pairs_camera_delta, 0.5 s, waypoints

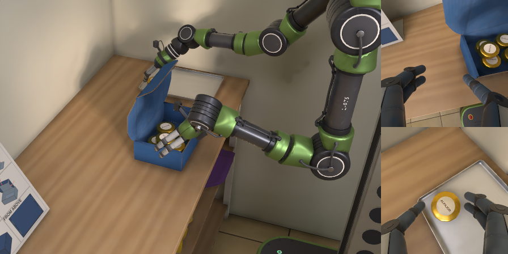R -141 -206 2055, -40 45 80, 72 -39 58, 75, tips 0 -46 145, 12 46 147, -12 46 147. L -60 56 1511, -61 50 62, 56 -28 78, 71, tips 0 45 145, 12 -44 147, -12 -44 146. Base. Camera 1094, 4 -81 -59

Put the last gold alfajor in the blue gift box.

R: position x=-1 y=+21 z=+15 grip=-32 thumb thumb_x=+0 thumb_y=+18 thumb_z=-1 index index_x=+0 index_y=-15 index_z=-1 middle middle_x=+0 middle_y=-14 middle_z=-1 | L: position x=-1 y=+0 z=+1 rotation rx=+0.1 ry=-0.3 rz=-0.5 grip=+1 thumb thumb_x=+0 thumb_y=+0 thumb_z=+0 index index_x=+0 index_y=+0 index_z=+0 middle middle_x=+0 middle_y=-1 middle_z=+0 | base forward=-1 left=+0 turn_left=+0.0
